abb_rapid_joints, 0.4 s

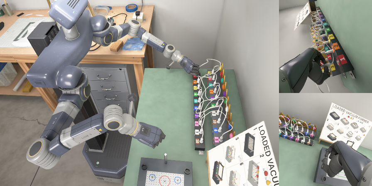R joints 91 87 -69 110 88 -72 34, 443 -352 258, 4 26 -97, 98 -17 0, 0, tips 18 36 106, 18 57 108, 6 44 75, -10 40 66, -22 39 60. L joints 60 68 -105 78 -21 4 21, 660 249 76, 87 17 -46, -22 97 -7, 1, tips 18 -34 107, 19 -54 108, 6 -45 62, -10 -43 56, -22 -42 51. Torso joints 553. Base. Camera 536 -780 1032, -19 64 -74, 98 16 -11
T_ROB_R: MoveAbsJ [90.8,86.9,-68.9,109.6,87.6,-71.8,33.9], vmax, fine, tool0;
T_ROB_R: g_MoveTo 0.0;
T_ROB_R: Set_thumb [17.8,36.3,106.0];
T_ROB_R: Set_index [18.4,57.1,107.9];
T_ROB_R: Set_middle [6.4,43.6,74.5];
T_ROB_R: Set_ring [-9.9,40.0,65.7];
T_ROB_R: Set_little [-21.5,39.2,59.9];
T_ROB_L: MoveAbsJ [59.7,68.4,-105.4,77.8,-21.2,4.2,21.1], vmax, fine, tool0;
T_ROB_L: g_MoveTo 1.2;
T_ROB_L: Set_thumb [17.9,-33.6,107.0];
T_ROB_L: Set_index [18.6,-54.4,108.4];
T_ROB_L: Set_middle [6.1,-45.2,62.5];
T_ROB_L: Set_ring [-9.9,-43.3,55.6];
T_ROB_L: Set_little [-21.8,-42.1,50.9];
Set_torso [552.5];
Set_base [0.0,0.0,0.0];

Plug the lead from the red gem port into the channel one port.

T_ROB_R: MoveAbsJ [90.8,86.8,-68.9,109.6,87.6,-71.8,33.9], vmax, fine, tool0;
T_ROB_R: Set_index [17.9,57.0,107.9];
T_ROB_R: Set_middle [6.8,43.2,74.1];
T_ROB_R: Set_ring [-10.0,40.0,65.1];
T_ROB_R: Set_little [-21.3,39.2,60.1];
T_ROB_L: MoveAbsJ [58.8,65.8,-104.2,75.0,-22.0,5.6,19.8], vmax, fine, tool0;
T_ROB_L: g_MoveTo 0.2;
T_ROB_L: Set_thumb [17.9,-40.1,103.5];
T_ROB_L: Set_index [19.8,-47.9,104.9];
T_ROB_L: Set_middle [6.1,-44.8,62.8];
T_ROB_L: Set_ring [-10.0,-43.5,55.5];
T_ROB_L: Set_little [-21.4,-42.1,50.8];
